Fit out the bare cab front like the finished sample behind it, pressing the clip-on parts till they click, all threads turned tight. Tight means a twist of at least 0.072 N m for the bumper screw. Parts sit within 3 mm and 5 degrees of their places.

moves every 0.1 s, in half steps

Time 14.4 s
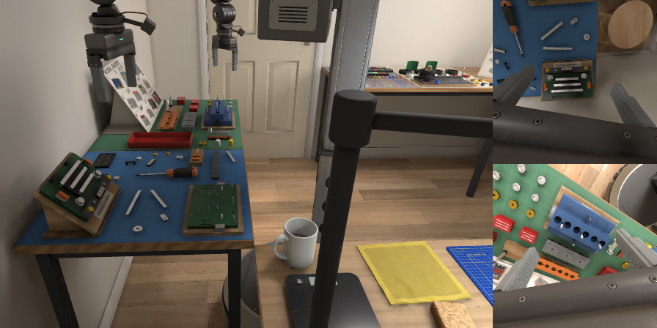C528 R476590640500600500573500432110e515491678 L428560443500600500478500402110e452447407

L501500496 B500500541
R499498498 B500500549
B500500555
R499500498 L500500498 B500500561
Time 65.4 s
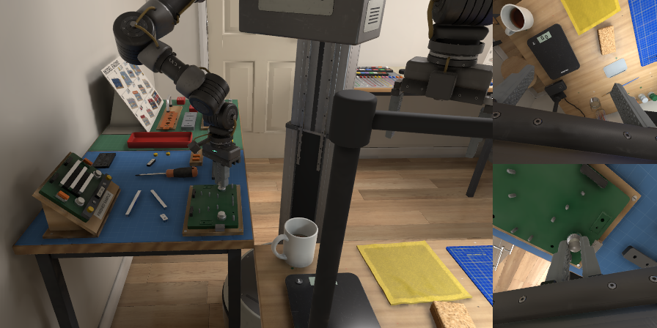C528 R482637474500600500425500566017e429537484 L573560380500600500581500441110e616447388

hold
hold
hold
R502500500
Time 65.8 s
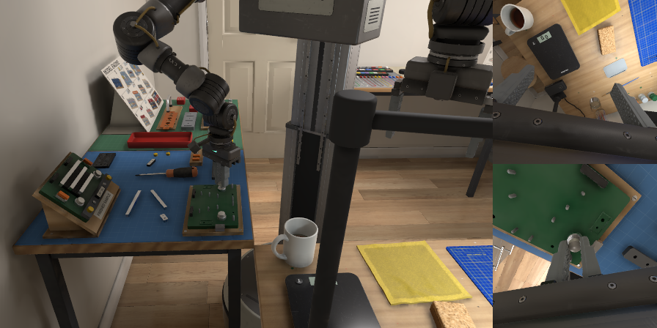C528 R482637474500600500425500566017e429537484 L573560379500600500581500441110e616447388

R501500502
R501502502
R501506502
R500508500
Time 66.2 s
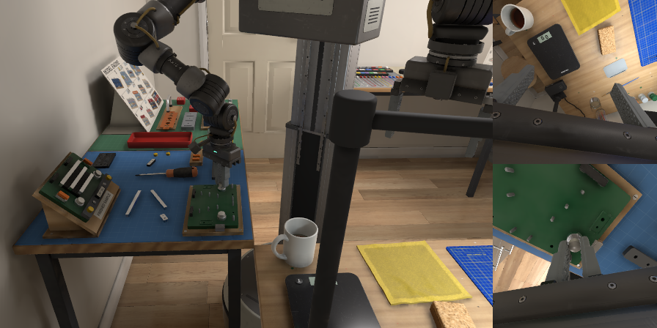C528 R483638475500600500425500567017e430537484 L573560380500600500581500441110e616447388

R500508500
R500510500
R500512500
R500514500
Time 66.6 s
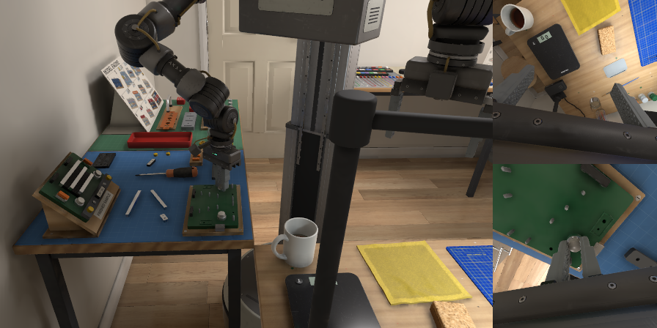C528 R483640475500600500425500566017e430538485 L573560380500600500581500441110e616447388

R500516500
hold
hold
R500516500500500498500
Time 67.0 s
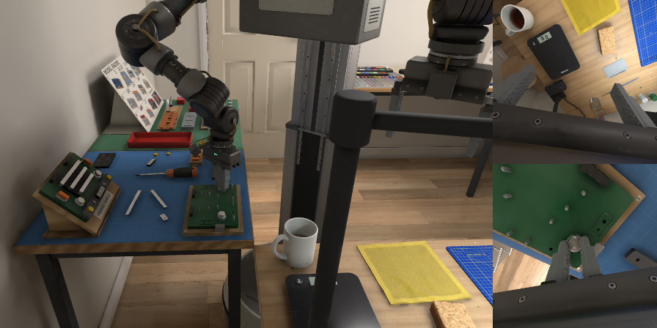C528 R483640475500600500425500566017e430538485 L573560380500600500581500441110e616447388

hold
hold
hold
R500506500
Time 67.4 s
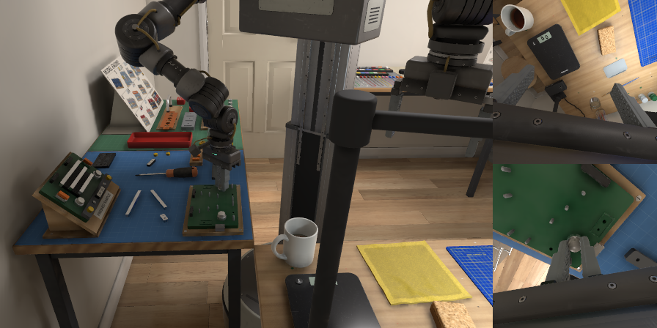C528 R483640475500600500425500566016e430538485 L573560380500600500581500441110e616447388

R500498500
R500496500
hold
hold
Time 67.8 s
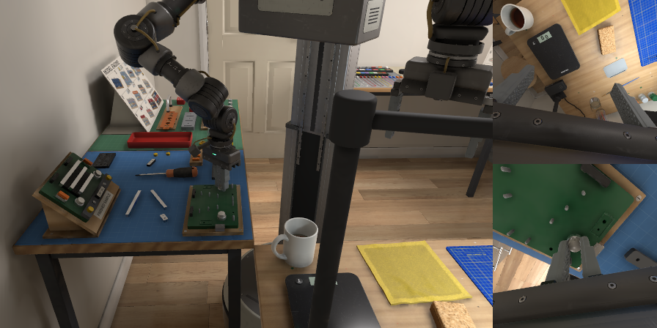C528 R483640475501600500425500566016e430538485 L573560379500600500581500441110e616447388

R500496500500500500510
R500496500500500500507
hold
hold
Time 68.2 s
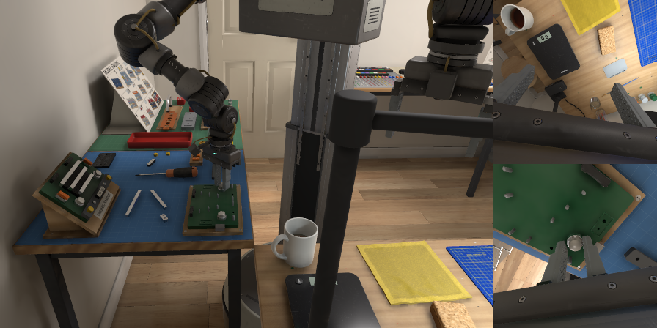C528 R483639475500600500425500566023e430538485 L573560380500600500581500441110e616447388

R500498502
R500488502
R498478500500496500500
R487474488500482500500
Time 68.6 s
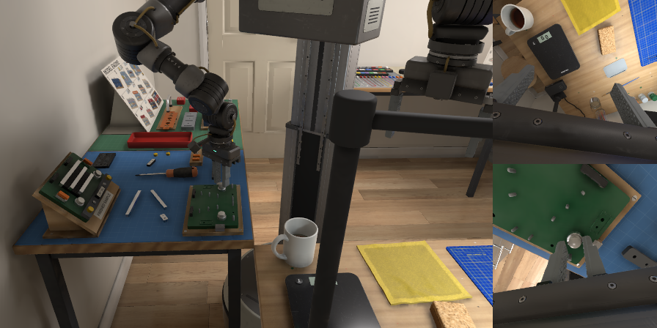C528 R482636474501600500424500565023e429537484 L573560380500600500581500441110e616447388

R469480476500464500500
R440488453500438500500
R416496435500416500500
R399498420500404500500e474452497
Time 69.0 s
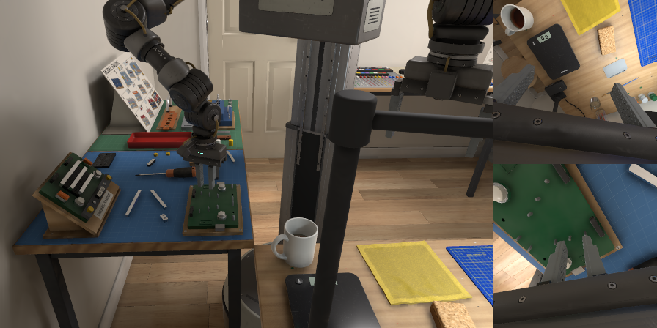C528 R469634464500600500403500524023e425528483 L573560380500600500581500441110e616447388

R395502419500400500500e479466503
R397510420500400500500e486486507
R404520426498404500500e497502503
R426526444498422500500e506514500
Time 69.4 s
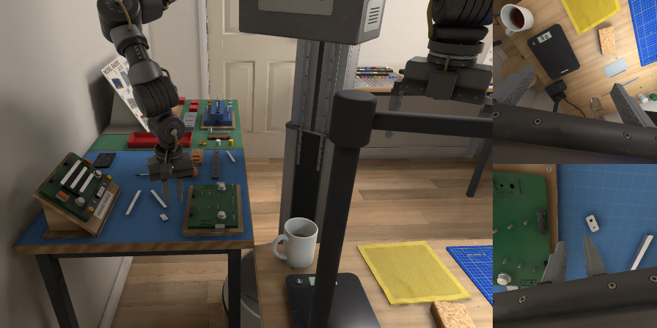C528 R449637448500600500409501460023e422524483 L573560380500600500581500441110e616447388

R454522463500446500500e511510497
R478514482500472502500
hold
hold
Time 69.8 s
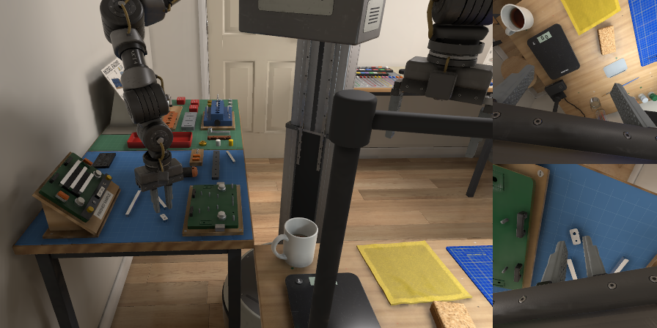C528 R445640445500600500417500444023e424526482 L573560380500600500581500441110e616447388

R501500502500500500500
hold
hold
R498514500
R498528500
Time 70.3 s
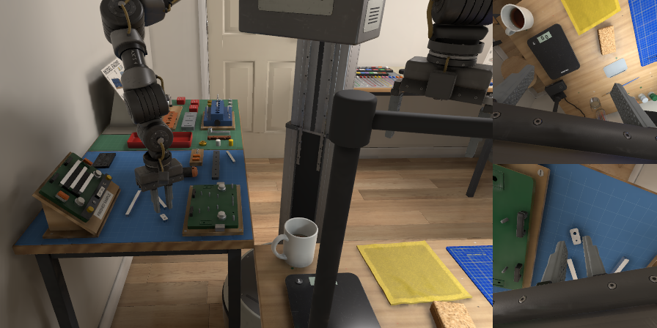C528 R445640445500600500417500444023e424527482 L573560380500600500581500441110e616447388

R500536500498498500500e512534509
R500530500e509534513
R500522502500500500500
R498512500500500500477
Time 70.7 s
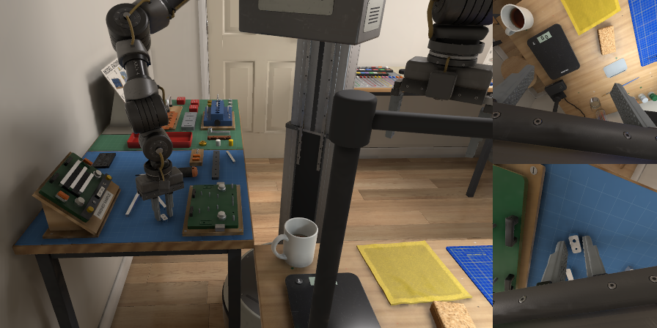C528 R445646445500600500418500443023e426532484 L573560380500600500581500441110e616447388

R500506500500500500500
hold
hold
hold
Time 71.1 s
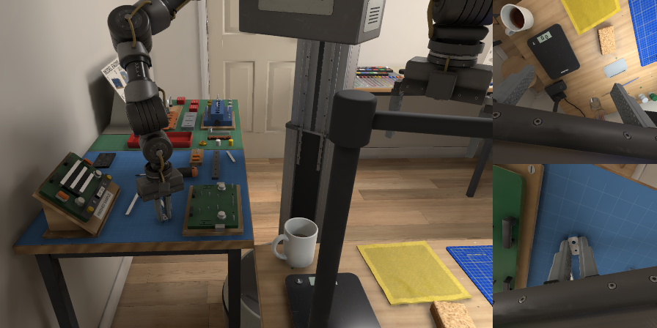C528 R445647445500600500417500444012e427533484 L573560380500600500581500441110e616447388

hold
R500496500
R500484500500502500500
R504468499500508500500
R514446495500530500500
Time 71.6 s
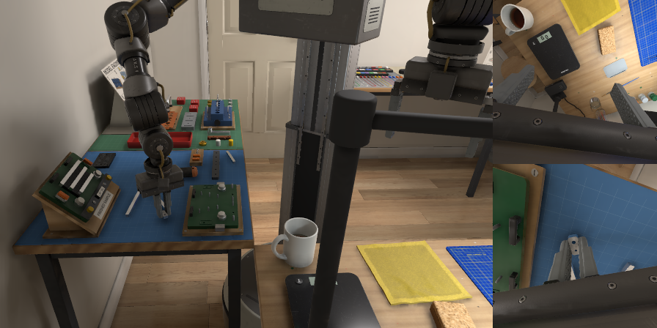C528 R446643445500600500415500447012e425531484 L573560380500600500581500441110e616447388

R525436492500556500500
R536448487500580500500
R548470483500594500500
R554488483502602500500
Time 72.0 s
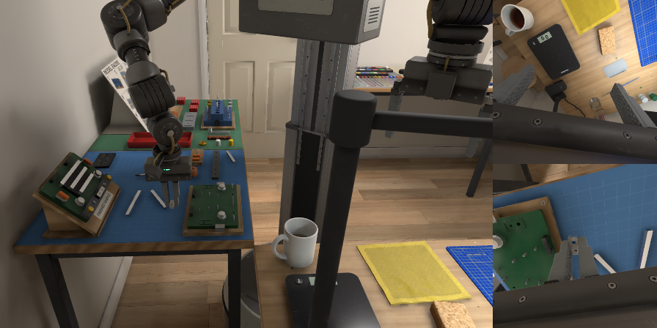C528 R453634442500600500400500501012e424530484 L573560380500600500581500441110e616447388

R553496481502602500500
R554500481500604500500
R554502483500604500500
R554500483500604500500
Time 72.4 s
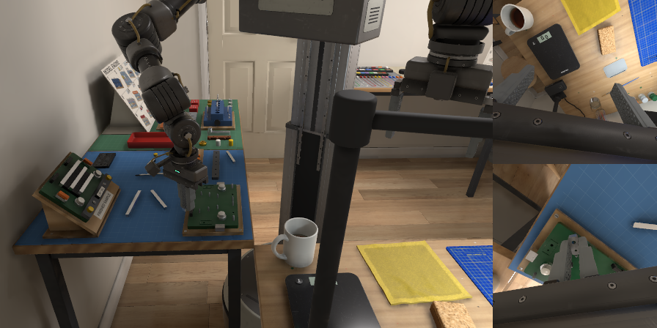C528 R464634438500600500425500566012e431537483 L573560380500600500581500441110e616447388

R552500482500604500500
R550500482500602500500
R545504485500592500500
R532514490500568500500
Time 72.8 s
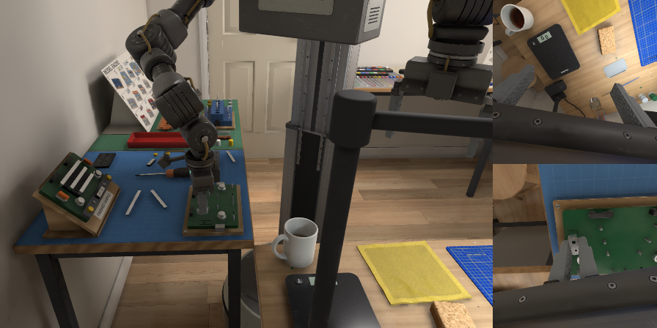C528 R474634435500600500482500598012e439543481 L573560380500600500581500441110e616447388

R516524496500540500500
R507528498498518500500
R500524498
hold
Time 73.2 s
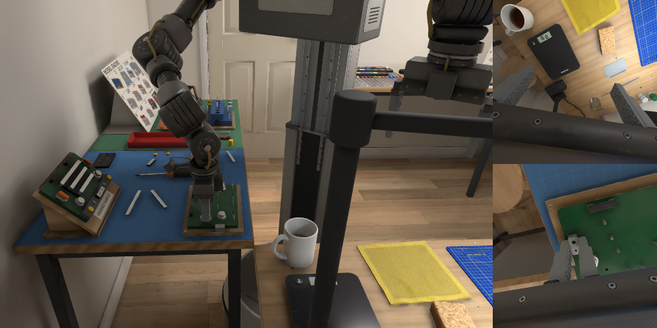C528 R475639435500600500494500600012e443547481 L573560380500600500581500441110e616447388

R500506502500500500500
hold
R500500500
hold
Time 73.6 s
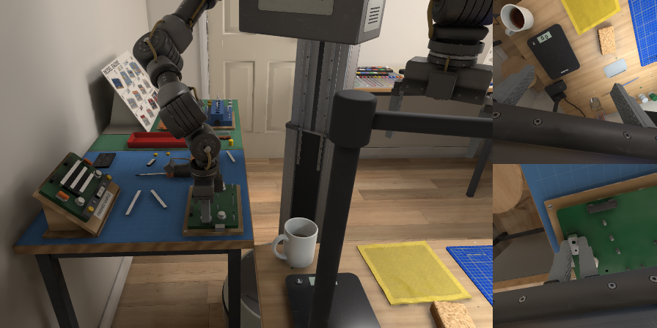C528 R475640435500600500494500600012e443547482 L573560380500600500581500441110e616447388

R500502500
R500506500
R500510502
R500508500500502500500
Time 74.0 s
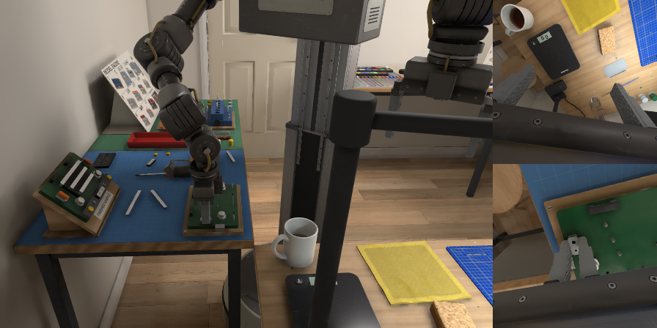C528 R475641435500600500494500600012e444547482 L573560380500600500581500441110e616447388

hold
R500502500
hold
R498500500
hold
R500500498
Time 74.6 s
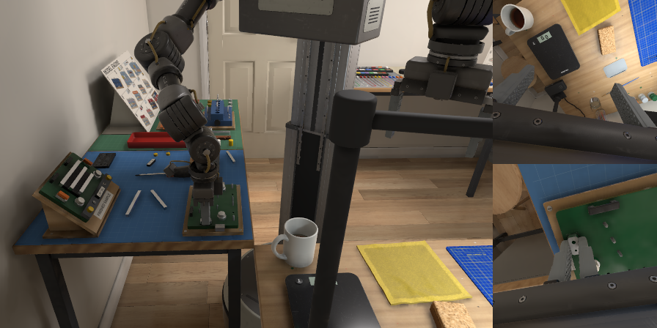C528 R475641435500600500495500600012e444548482 L573560380500600500581500441110e616447388

R502500499
R504500501
R501500502
R499500504
